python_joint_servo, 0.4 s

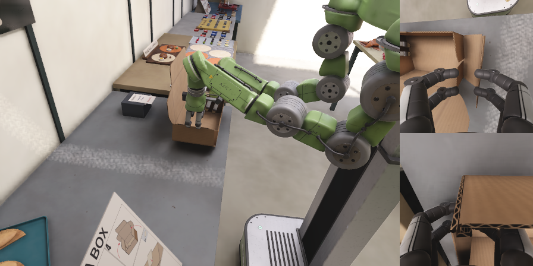R joints 30 -19 67 56 42 -112 -80, 484 -404 12, 22 -3 -97, 5 100 -1, 4, tips 19 -11 130, 18 9 130, -18 8 129, -18 -13 130. L joints -25 9 77 24 62 -131 -18, 530 -75 150, -1 -26 -97, 8 96 -26, 24, tips 19 20 130, 18 -20 131, -18 -20 130, -18 22 131. Torso joints 659. Base. Camera 471 764 697, 4 -81 -58, -99 -9 7
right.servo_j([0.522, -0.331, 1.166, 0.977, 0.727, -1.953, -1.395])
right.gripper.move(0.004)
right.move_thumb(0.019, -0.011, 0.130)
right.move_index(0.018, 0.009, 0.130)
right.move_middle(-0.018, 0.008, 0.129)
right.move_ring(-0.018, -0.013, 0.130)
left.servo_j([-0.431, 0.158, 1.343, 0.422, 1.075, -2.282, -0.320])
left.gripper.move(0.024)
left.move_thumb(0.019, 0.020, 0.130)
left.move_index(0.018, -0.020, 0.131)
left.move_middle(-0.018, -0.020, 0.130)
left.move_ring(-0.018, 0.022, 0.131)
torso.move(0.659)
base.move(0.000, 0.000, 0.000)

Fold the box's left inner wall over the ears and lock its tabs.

right.servo_j([0.520, -0.332, 1.167, 0.978, 0.724, -1.954, -1.394])
right.gripper.move(0.000)
right.move_thumb(0.018, 0.003, 0.119)
right.move_index(0.018, -0.009, 0.117)
right.move_middle(-0.018, -0.009, 0.118)
right.move_ring(-0.018, 0.003, 0.121)
left.servo_j([-0.360, 0.093, 1.411, 0.423, 1.072, -2.363, -0.350])
left.gripper.move(0.038)
left.move_thumb(0.019, 0.026, 0.131)
left.move_index(0.018, -0.026, 0.131)
left.move_middle(-0.018, -0.027, 0.130)
left.move_ring(-0.018, 0.025, 0.131)
